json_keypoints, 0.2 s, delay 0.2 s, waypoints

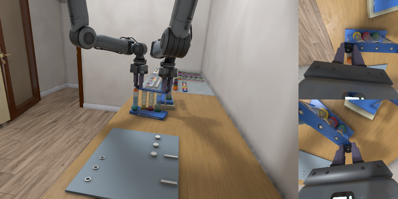R 382 -83 162, 0 0 -100, 79 -61 0, 23. L 378 93 162, 0 0 -100, -12 -99 0, 24. Base. Camera -597 -359 428, 89 34 -31, 38 -92 6
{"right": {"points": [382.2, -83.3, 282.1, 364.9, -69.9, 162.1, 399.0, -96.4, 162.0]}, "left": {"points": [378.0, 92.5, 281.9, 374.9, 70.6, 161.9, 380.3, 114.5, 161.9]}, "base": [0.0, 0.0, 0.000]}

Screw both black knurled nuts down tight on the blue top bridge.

{"right": {"points": [382.0, -83.6, 283.0, 360.5, -66.0, 163.0, 403.2, -101.0, 163.0]}, "left": {"points": [376.8, 93.3, 282.9, 372.9, 66.3, 162.8, 381.6, 120.8, 163.0]}, "base": [0.1, 0.1, 0.000]}
